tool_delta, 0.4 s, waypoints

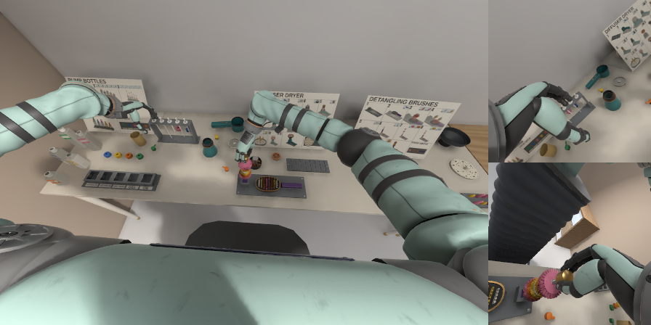R 5 521 338, 0 100 0, -66 0 -75, 17, tips 13 22 104, 21 50 105, 6 54 105. L -345 436 432, 19 98 -3, -17 1 -98, 61, tips 13 -3 105, 18 -76 105, 3 -76 105. Base. Camera 773, 0 85 52, 100 0 0

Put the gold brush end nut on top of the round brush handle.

R502500519499501500485t503522492i497489496m499490496 L500500500500500500500t500500500i500500500m500500500 B500500500
